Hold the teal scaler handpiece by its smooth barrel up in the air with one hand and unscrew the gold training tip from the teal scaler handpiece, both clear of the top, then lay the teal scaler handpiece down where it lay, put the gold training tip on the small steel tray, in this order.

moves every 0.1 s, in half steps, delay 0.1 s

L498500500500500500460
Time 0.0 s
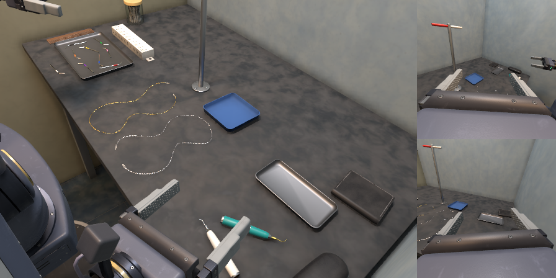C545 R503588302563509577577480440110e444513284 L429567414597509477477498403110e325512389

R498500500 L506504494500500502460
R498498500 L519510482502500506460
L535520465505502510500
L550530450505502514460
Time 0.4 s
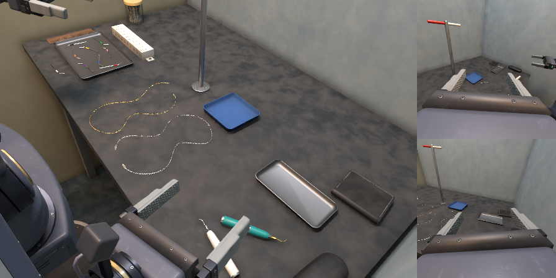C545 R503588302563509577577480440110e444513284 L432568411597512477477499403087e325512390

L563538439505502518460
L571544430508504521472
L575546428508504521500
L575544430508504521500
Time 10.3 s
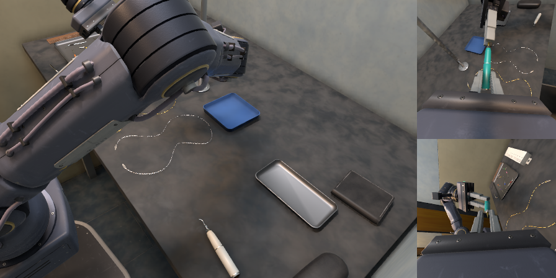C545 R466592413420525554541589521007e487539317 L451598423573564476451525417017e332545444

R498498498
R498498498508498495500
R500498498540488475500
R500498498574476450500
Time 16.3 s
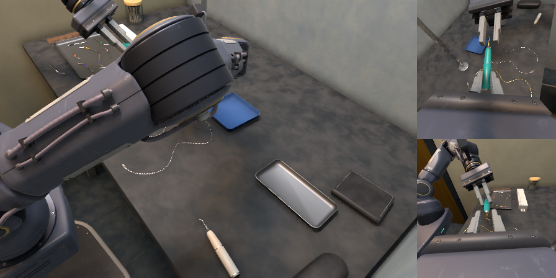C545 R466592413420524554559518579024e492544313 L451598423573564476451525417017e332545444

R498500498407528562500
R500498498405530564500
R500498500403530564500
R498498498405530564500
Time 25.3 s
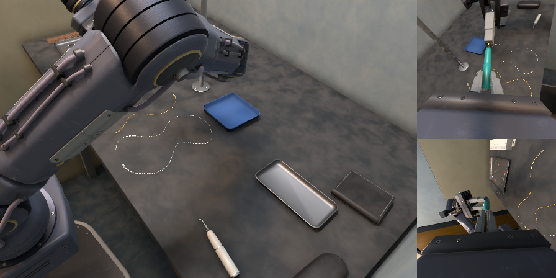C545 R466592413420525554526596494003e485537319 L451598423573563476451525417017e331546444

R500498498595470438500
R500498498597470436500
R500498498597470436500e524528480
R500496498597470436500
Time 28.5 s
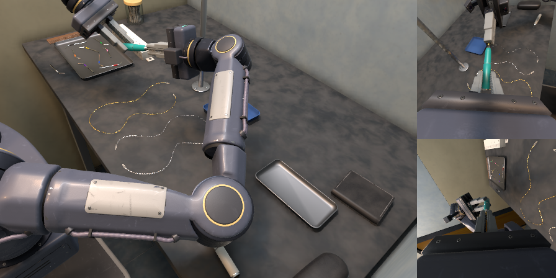C545 R466592412420525554512596474003e506601306 L452598423574563476451525416017e332546444

hold
hold
hold
R496498498500500500500
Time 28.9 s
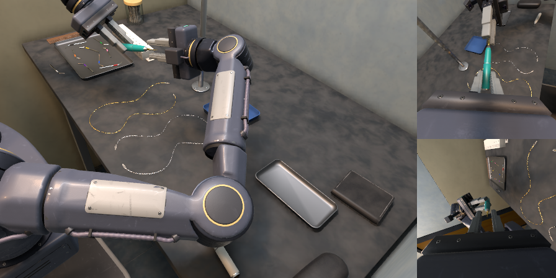C545 R467592412420525554512596474024e506601306 L451598423573564476451525417017e331546444

R496500498479506514500
R496500498441518539500
R498500498412528559500
R498498500403530564500
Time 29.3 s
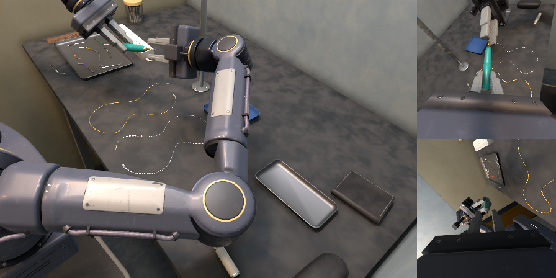C545 R466592412420525554491585448024e507597305 L451598423573564476451525417017e331546444

R496498500403530564500
R496498500405530564500
R498500498405530566500e494444498
R498500498407528564500
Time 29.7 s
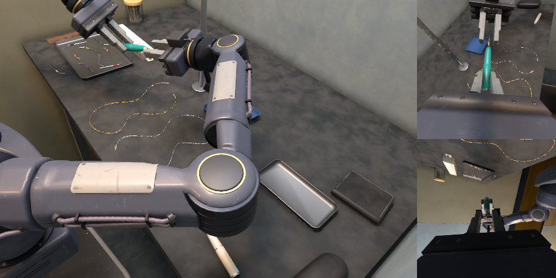C545 R466592412420525554448515416024e506583302 L451598423573564476451525417017e332546444

R496498498403530564500
R496498500407528562500e489446507
R498500500405528564500
R498500500403530566500
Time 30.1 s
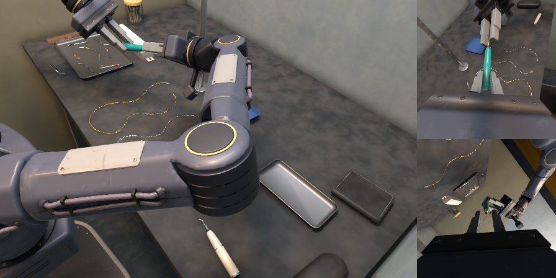C545 R466592413420525554445434449024e504570303 L451598423573564476451525417017e331546444

R496498498407530562500
R496498498405530564500
R498498498407528564500
R498500498405528564500e483466517
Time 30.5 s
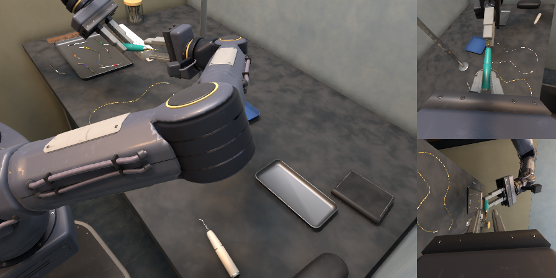C545 R466592413420525554484403520024e500558305 L451598423573564476451525417017e332546444

R498500498405530562500
R498500498407530562500
R498498498405530564500
R498498498405530566500
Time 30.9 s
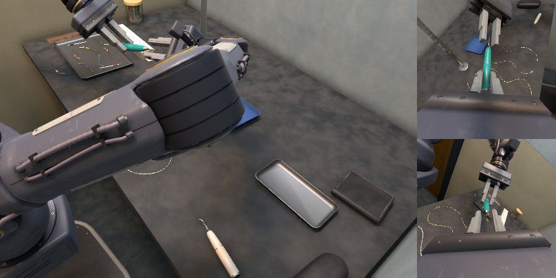C545 R466592413420525554535445576024e496550309 L451598423573564476451525417017e332546444

R498498498407528564500
R500498498403530564500
R500498500403530564500e483480517
R498498498405530564500
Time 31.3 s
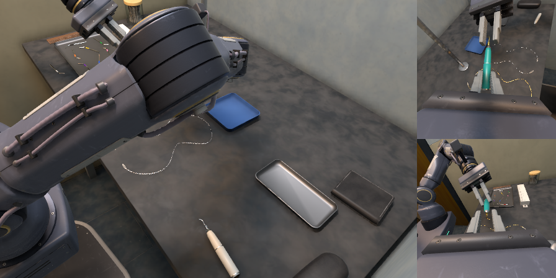C545 R466592413420525554560528575024e491543314 L451598423573564476451525417017e332546444

R498500498405530564500
R498500498407530562500
R498500498407528564500
R498498498405530564500
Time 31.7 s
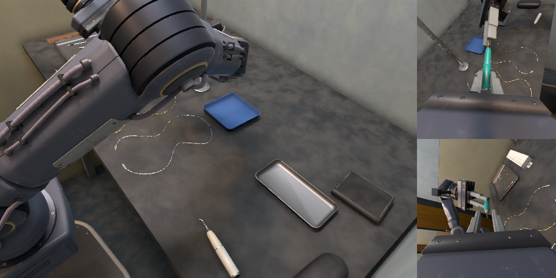C545 R466592413420525554540590518024e487538317 L451598423573564476451525417017e332546444

R500498500426522550476
R498498500464510523500
hold
R500498498500500500500
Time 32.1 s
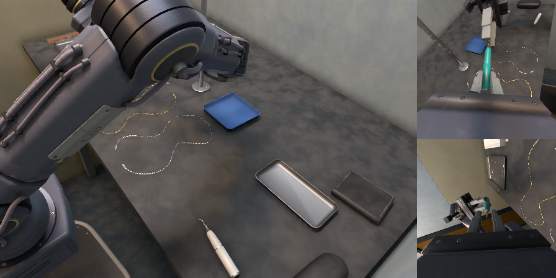C545 R466592413420525554512596473016e484536321 L451598423573564476451525417017e332546444

hold
hold
R500498498523494484500
R500498498561482459500
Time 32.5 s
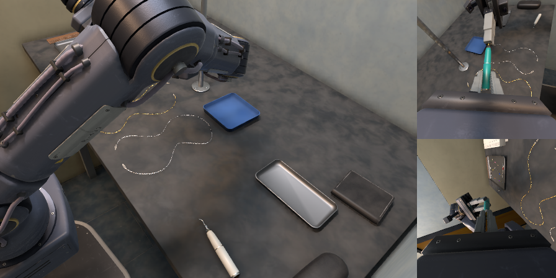C545 R466592413419525554513596475004e484536321 L451598423573563476451525416017e331546444

R500498496588474443500e521518480
R500498498597470438500
R500498498595472438500
R500498498597470436500
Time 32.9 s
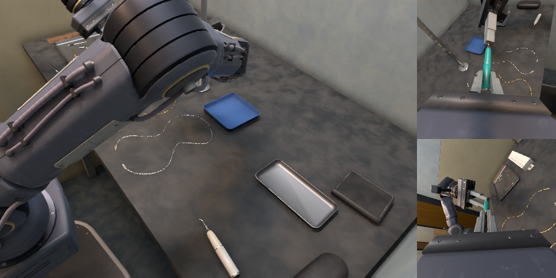C545 R466592413419525554550577540004e487539317 L451598423573563476451525416017e331546444

R500496496595470436500
R502496498597470436500e522528478
R502498498599470436500
R502498498595470438500
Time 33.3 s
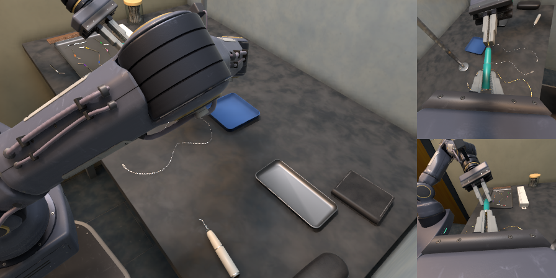C545 R466592413420525554556502583004e491543313 L451598423574563476451525416017e331546444

R500498498597470436500
R500498496595472436500
R502496496595472438500e524540480
R502496496597470436500
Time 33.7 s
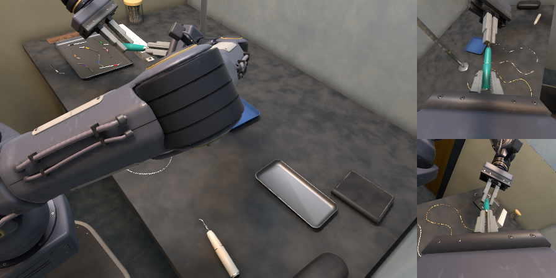C545 R466592413420525554520426564004e495549309 L451598423573563475451525417017e331546444

R502498498597470436500
R502498498597470436500
R502498498597470436500
R502498496597470436500e521556486
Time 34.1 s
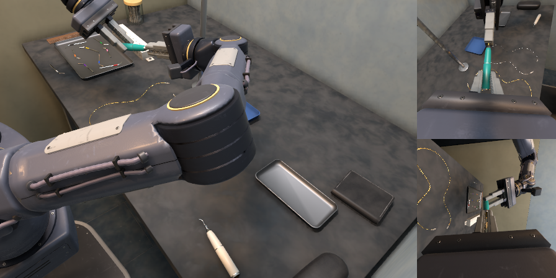C545 R466592413420525554469405497004e500559305 L451598423574563476451525416017e331546444

R502498496597470434500
R502498498595472436500
R502498498595470436500
R502498498595470438500
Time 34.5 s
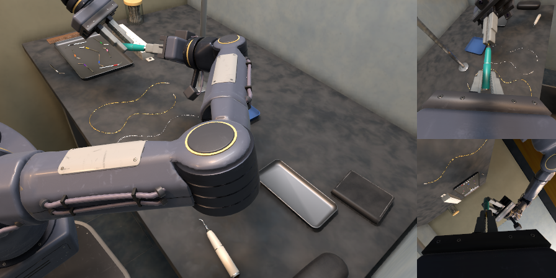C545 R466592413420525554441457432004e504570303 L451598423574563476451525417017e332546444

R502498496595472438500e512570499
R504498496595472438500
R504498496597470436500
R502498498595470436500
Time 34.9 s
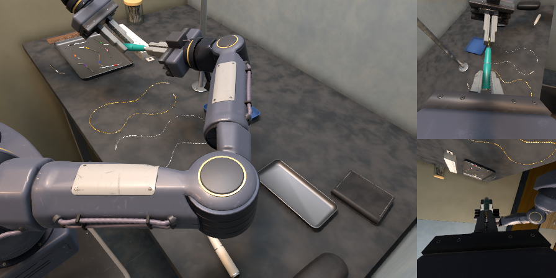C545 R466592412420525554458541419004e506584302 L452598423574563476451525417017e332546444

R502498498595472436500
R504498496597470436500
R504498496572478452500
R504498498536490477500
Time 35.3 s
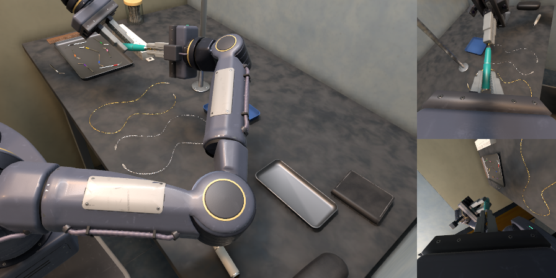C545 R466592412420525554506594465004e507597305 L452598423574563476451525416017e332546444

hold
hold
R502498496498500500520
hold
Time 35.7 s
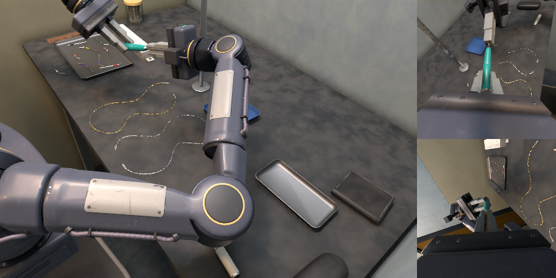C545 R466592412420525554512596474004e506600305 L452598423574563476451525416017e332546444

hold
hold
hold
hold
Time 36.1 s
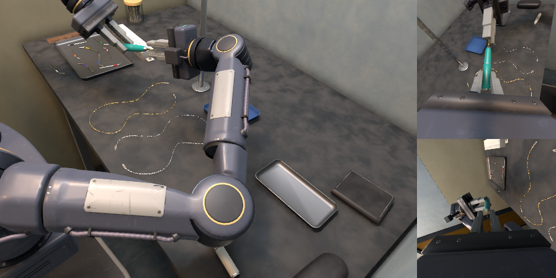C545 R467592412420525554512596474022e506599305 L451598423573564476451525417017e332546444

R498500500492502505500
R496500500460512527500
R496498498424524552500e503460488
R496498498409528561500 Le502500500
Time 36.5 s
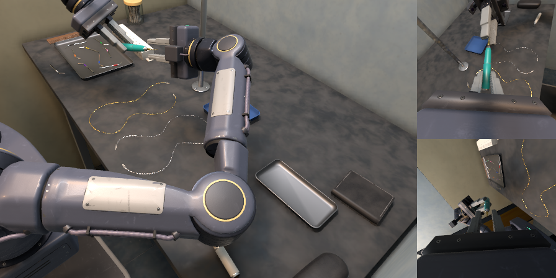C545 R467592412420525554497589454024e507597305 L451598423573564476451525417017e331546444

R498498498405530564500
R498498500403530564500e498442494
R498502498405528564500
R498498500407530564500
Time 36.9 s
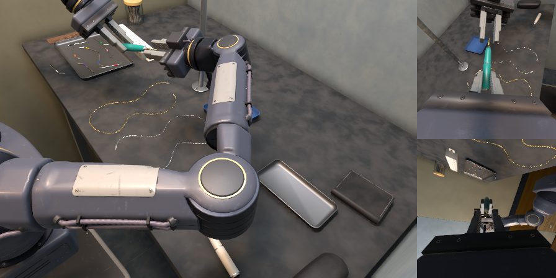C545 R466592412420525554452526416024e506585302 L451598423573564476451525417017e332545444

R498498500405530564500
R496498498403530564500
R498500498405528564500
R498500498405528564500
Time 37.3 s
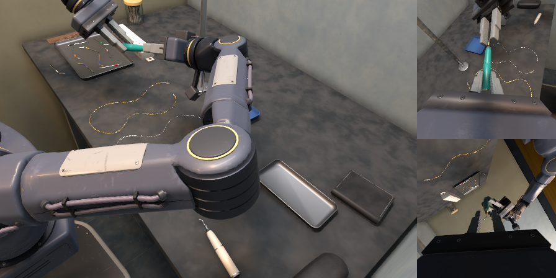C545 R466592412420525554443442442024e504571302 L451598423573564476451525417017e332545444

R498498500407528562500
R496498500405530564500
R498500498407530564500e481458514
R498500498407530562500
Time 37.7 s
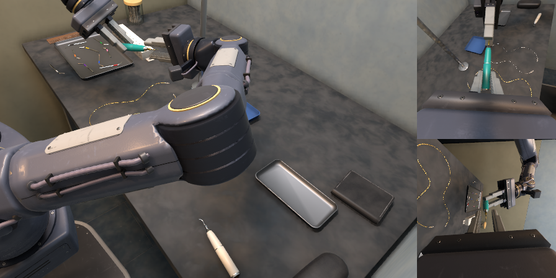C545 R466592413420525554477403510024e500559305 L451598423573564476451525417017e332545444

R498498498403530564500
R498496498405528564500e481468520
R498498498407528564500
R498500498407530564500
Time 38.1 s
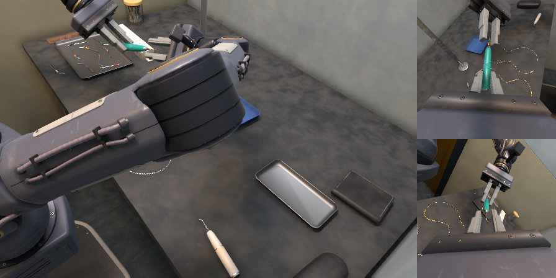C545 R466592413420525554529437572024e496550309 L451598423573564476451525417017e332546444

R498500498407530562500
R500498498403530564500
R498498498405530564500
R498498500405530564500
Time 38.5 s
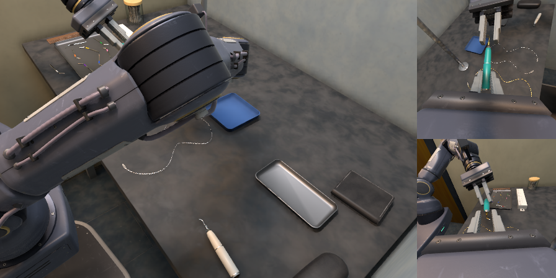C545 R466592412420525554559517579024e491543313 L451598423573564476451525417017e332546443

R498498498403530566500e487486519
R500498498405530564500
R500500498407528564500
R498500498405528564500
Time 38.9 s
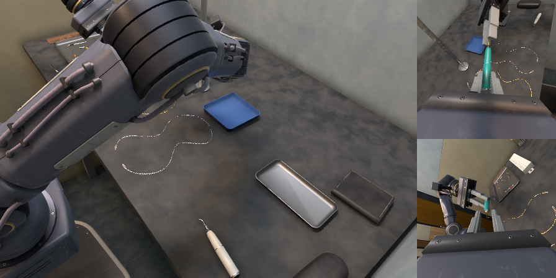C545 R466592412420525554544586527024e487539317 L451598423573564476451525417017e332545444

R498498498410528557476
R498498498445518535500
R498498498481506514500
hold
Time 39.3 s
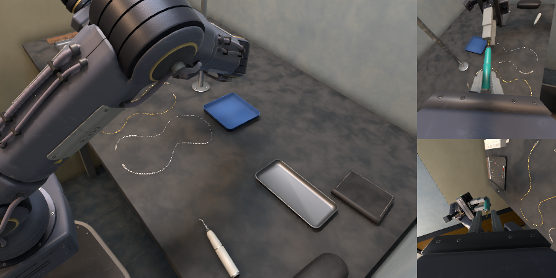C545 R466592412420525554512596474013e484536320 L451598423573564476451525417017e332545444

hold
hold
R498498498508498495500
R500498498540488473500
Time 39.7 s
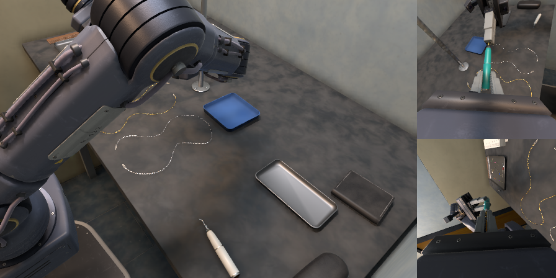C545 R466592412420525554512596474003e484536320 L451598423573564476451525416017e331546444

R500498498576476450500
R500498498593472438500
R500498498595472436500e522522480
R500498498595470436500
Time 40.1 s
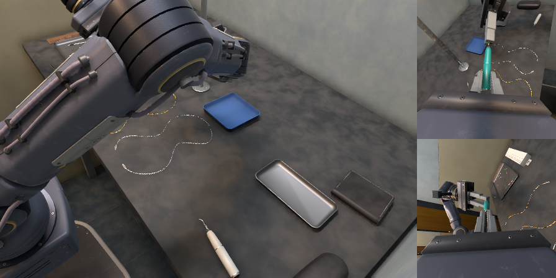C545 R466592412420525554547583531003e486538318 L451598423573563476451525416017e331546444

R500498498597470436500
R500498498597470438500
R500496498597470438500
R500498498595470438500
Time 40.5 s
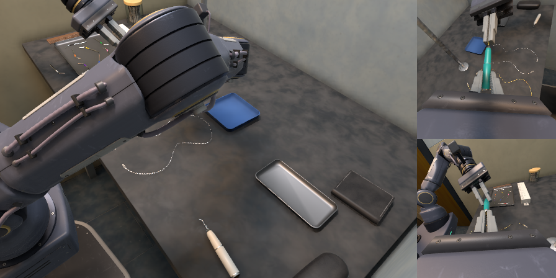C545 R466592412420525554558512581003e491543314 L451598423573563476451525417017e331546444

R500498498595470436500e522532480
R500498498597470436500
R500496498597470438500
R500498498597470436500
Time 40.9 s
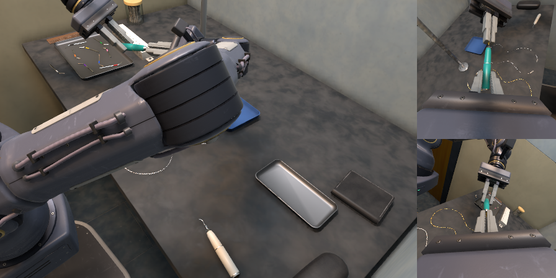C545 R466592412420525554525432569003e495549310 L451598423573563475451525417017e331546444

R500498498595472436500
R500498498597470436500
R502498496593470438500e523552484
R502498496595470436500
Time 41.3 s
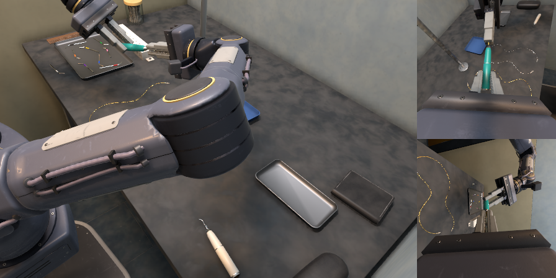C545 R466592412420525554473404505003e499557306 L451598423573563476451525417017e331546444

R502498498595472438500
R500498498597470436500
R502498498597470436500
R502498496595472436500
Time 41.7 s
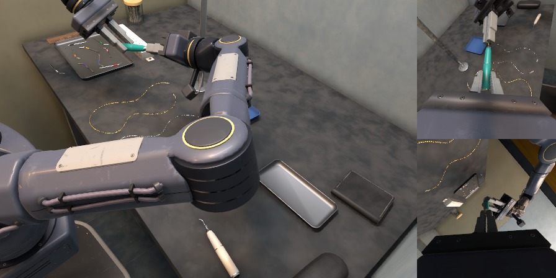C545 R466592412420525554442448438003e503568303 L451598423573564476451525417017e332546444

R502498496595472436500
R502498496597470436500e512572501
R502498498595470438500
R502500498595470436500
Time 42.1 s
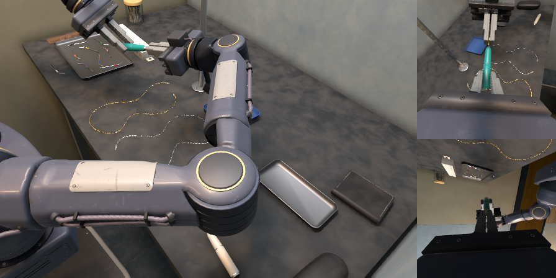C545 R466592412420525554454531417003e506581302 L451598423573563476451525417017e332545444

R502500498595472436500
R502498496597472436500
R504498496588474441500
R502498498555482463500
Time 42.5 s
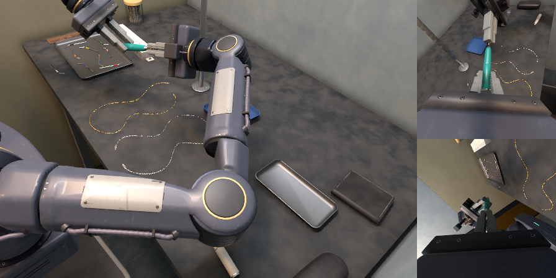C545 R466592412420525554499591458003e507595304 L452598423574563476451525416017e332545444

hold
R502498498
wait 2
R502498496500502500521
hold
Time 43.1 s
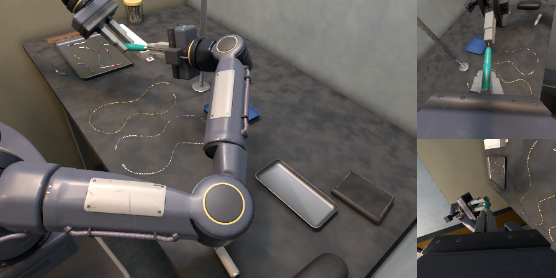C545 R467592412419525554512596474003e506599305 L452598423574563476451525416017e332545444

hold
R502498498
hold
hold
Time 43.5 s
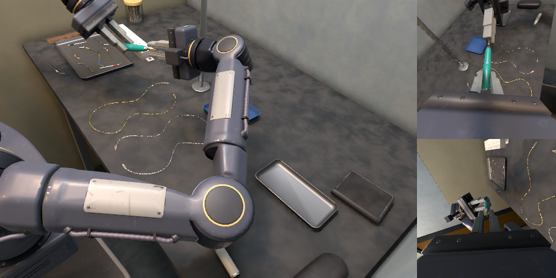C545 R467592412420524555512596474019e506599305 L451598423573564476451525416017e332545444

R496500498477506514500
R496500498439518541500
R496498500414526557500
R496498500407528562500e500446494 Le502502500
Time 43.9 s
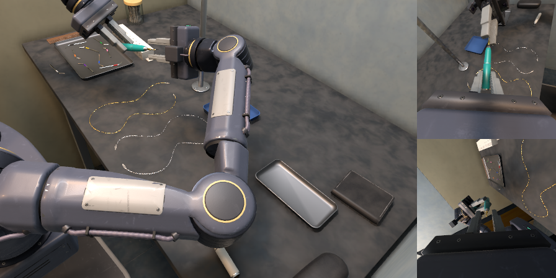C545 R467592412420525554496588454024e507595304 L451598423573564476451525417017e332545444

R498498500405530564500
R498500498405530564500
R498498498407528564500
R498498500405530566500
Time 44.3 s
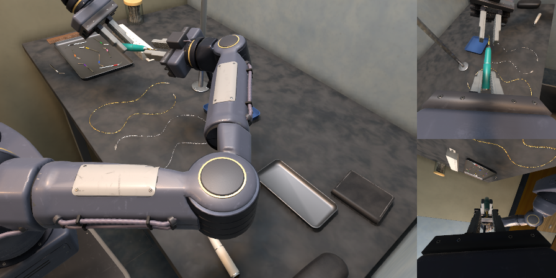C545 R467592412420525554452526416024e506582302 L451598423573564476451525417017e332545444

R498500500405530564500
R496500498405528564500
R496498498407528562500
R496498500403530564500
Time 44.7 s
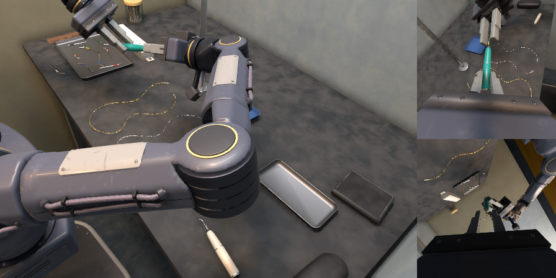C545 R466592412420524554443443441024e504569303 L451598423573564476451525417017e332545443

R496500498405530564500
R498500498405528564500e483460515
R498498498405528564500
R498498500405530564500
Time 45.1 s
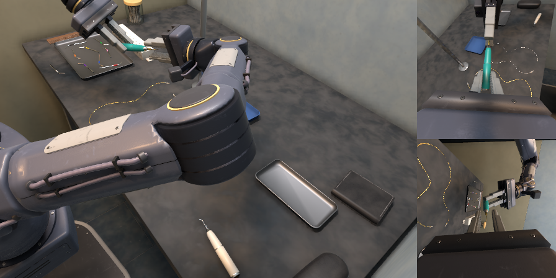C545 R466592412420525554477403510024e500558306 L451598423573564476451525417017e332545443

R498498498407530564500
R498498498403530564500
R498500498405530564500
R498498500405530564500e483476519
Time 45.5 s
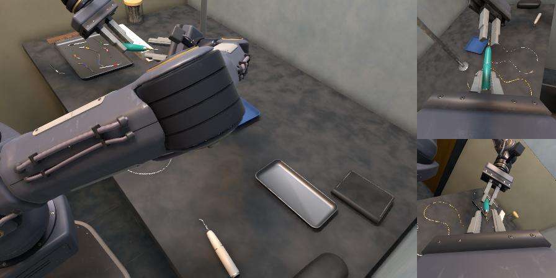C545 R466592412420525554529436572024e495549310 L451598423573564476451525417017e332545443

R500498498407528564500
R500500498405530564500
R498500498405530564500
R498498498403530564500
